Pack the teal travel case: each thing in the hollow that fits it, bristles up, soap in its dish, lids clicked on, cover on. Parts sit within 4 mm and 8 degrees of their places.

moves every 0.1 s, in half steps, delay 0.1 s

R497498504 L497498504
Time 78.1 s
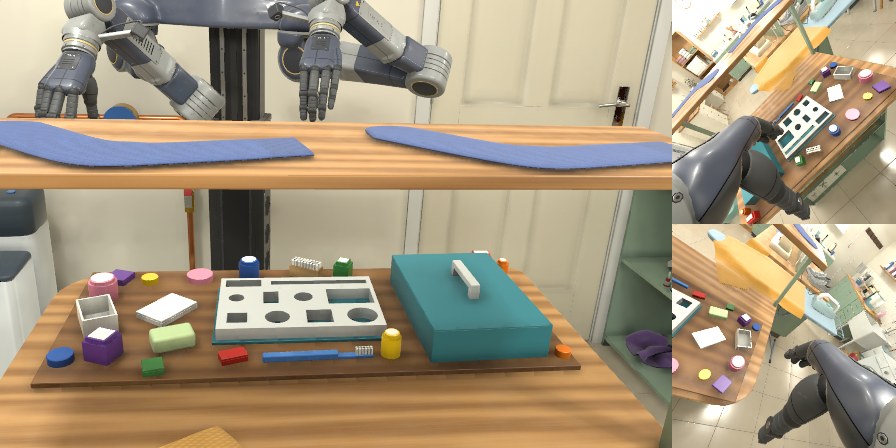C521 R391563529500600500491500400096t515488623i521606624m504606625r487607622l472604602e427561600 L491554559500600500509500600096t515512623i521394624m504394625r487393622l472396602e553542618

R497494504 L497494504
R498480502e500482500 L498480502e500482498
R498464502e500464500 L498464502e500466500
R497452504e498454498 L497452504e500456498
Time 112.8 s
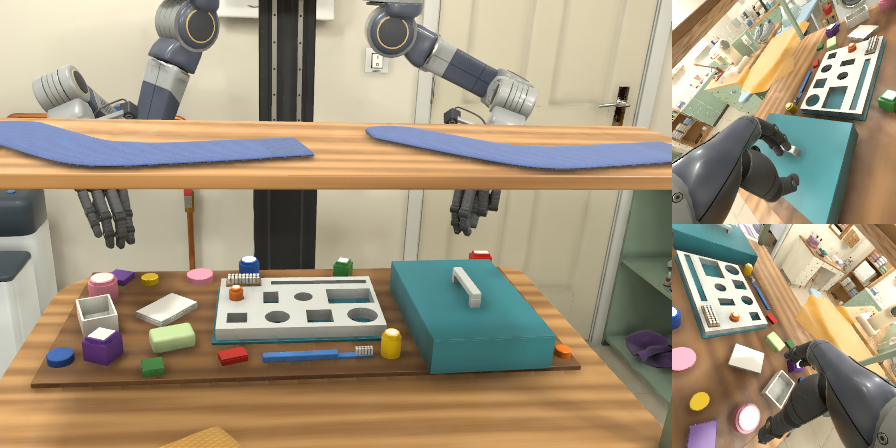C521 R412594497500600500567500426096t515488623i521606624m504606625r487607622l472604602e400588575 L561593514498600492554508584034t515478624i523429626m506429626r490460566l479461559e597552613

L464486484477516504500e494512501
L461482481473516503500e492516501
L459478479469518505500e491518503
L459474479465516504500e489520502
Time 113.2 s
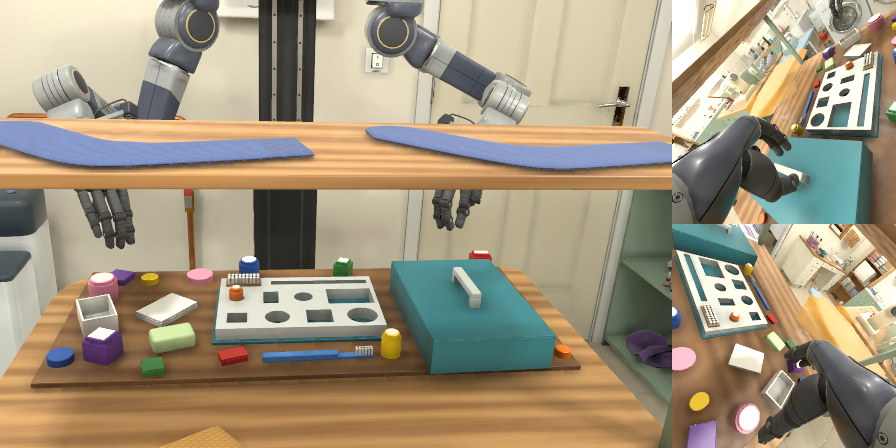C521 R412594497500600500567500426096t515488623i521606624m504606625r487607622l472604602e400588575 L553590508493596473564525573034t515478624i523429626m506429626r490460566l479461559e596554613

L459470477461514503500e487522504
L460462475459512503500e486522502
L464458473457508501500e486522502
L468456474455504500500e485524503
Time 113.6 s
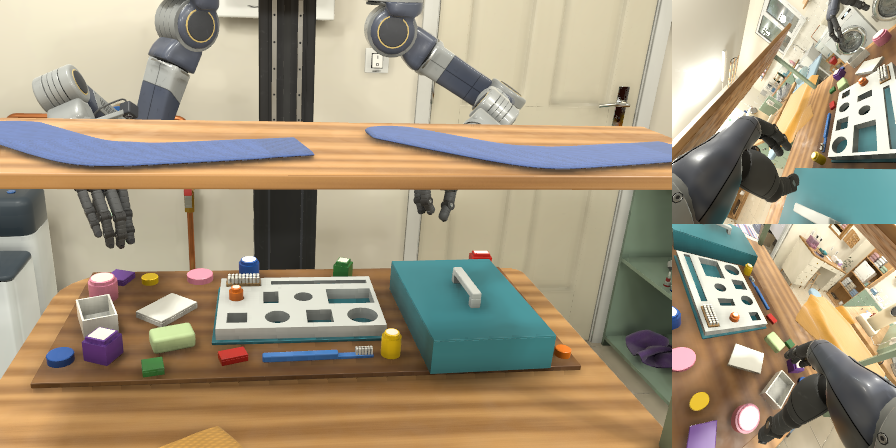C521 R412594497500600500567500426096t515488623i521606624m504606625r487607622l472604602e400588575 L544582501487584447570546555034t515478624i523429626m506429626r490460566l479461559e594558614

L474452473453500500500e483528503
L482448475452494498500e481528503
L490448476454488494500e479528504
L500450478457480492500e475530502
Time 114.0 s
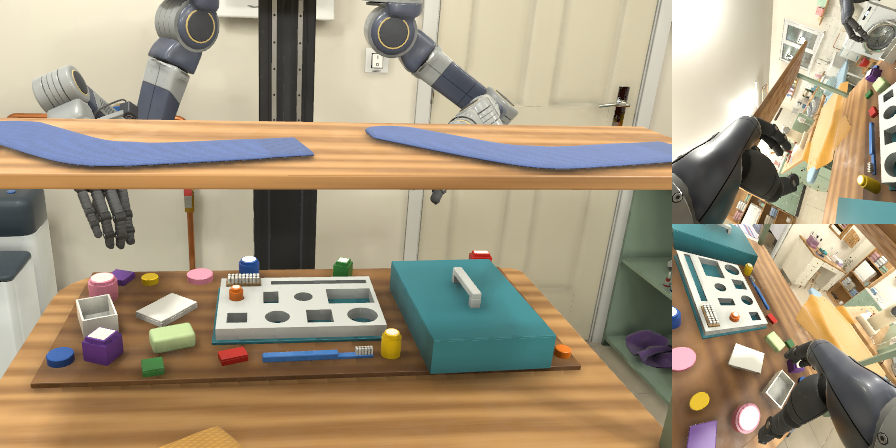C521 R412594497500600500567500426096t515488623i521606624m504606625r487607622l472604602e400588575 L539570494489561421570561538034t515478624i523429626m506429626r490460566l479461559e590563615

L509452481461476493500e475530504
L519458485465470490500e475530504
L528466489470464487500e473530501
L536476494478462486500e471530501
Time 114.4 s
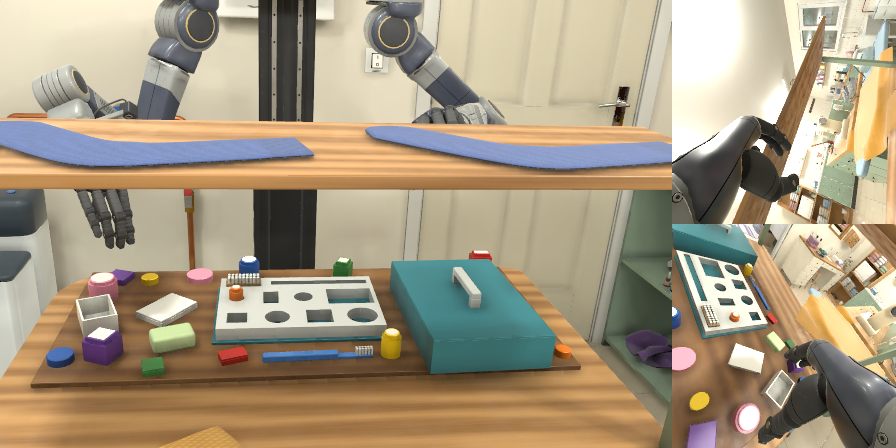C521 R412594497500600500567500426096t515488623i521606624m504606625r487607622l472604602e401588575 L543560489510536407567566534034t515478624i523429626m506429626r490460566l479461559e586569616

L541488499487458483500e469530501
L542502503495456481500e469530501
L543512510505458483500e470528499
L540522517513458482500e470526497
